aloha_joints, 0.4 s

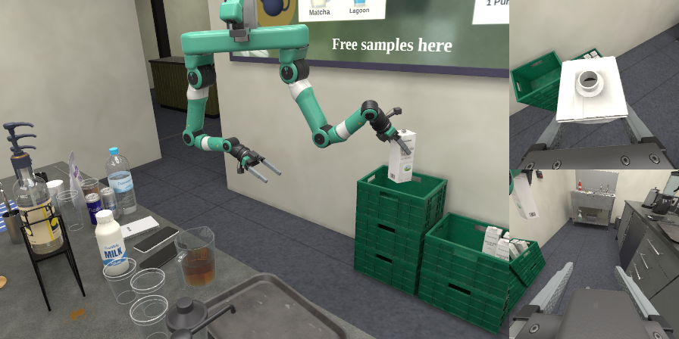R joints -56 -26 123 -4 -31 4, 208 89 972, 54 74 -41, 81 -59 1, 80. L joints 54 23 110 145 104 40, 141 625 1046, -25 61 -76, 93 37 0, 69. Torso joints 368. Base. Camera 1684 179 1624, -92 -10 -38, -8 99 -7
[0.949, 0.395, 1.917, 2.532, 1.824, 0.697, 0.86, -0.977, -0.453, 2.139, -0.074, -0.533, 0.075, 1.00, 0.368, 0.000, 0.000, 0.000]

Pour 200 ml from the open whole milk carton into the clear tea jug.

[0.945, 0.397, 1.921, 2.528, 1.827, 0.696, 0.79, -0.971, -0.451, 2.137, -0.065, -0.533, 0.064, 1.00, 0.368, 0.028, -0.011, -0.075]
